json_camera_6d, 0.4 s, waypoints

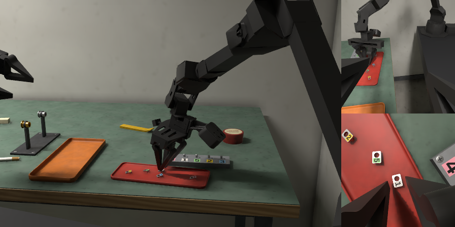R -15 121 897, -24 90 38, 45 -24 86, 19. L -304 -53 764, 92 37 -11, -30 50 -81, 66. Camera 384, 0 -96 -27
{"right": {"position": [-0.015, 0.121, 0.897], "rotation": [-0.859, -0.375, 0.350, 0.455, -0.241, 0.857], "gripper": 0.019}, "left": {"position": [-0.304, -0.053, 0.764], "rotation": [0.240, -0.781, -0.576, -0.302, 0.504, -0.809], "gripper": 0.066}}

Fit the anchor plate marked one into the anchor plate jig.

{"right": {"position": [-0.016, 0.123, 0.899], "rotation": [-0.859, -0.374, 0.349, 0.454, -0.242, 0.858], "gripper": 0.019}, "left": {"position": [-0.304, -0.052, 0.764], "rotation": [0.238, -0.782, -0.576, -0.300, 0.504, -0.810], "gripper": 0.066}}
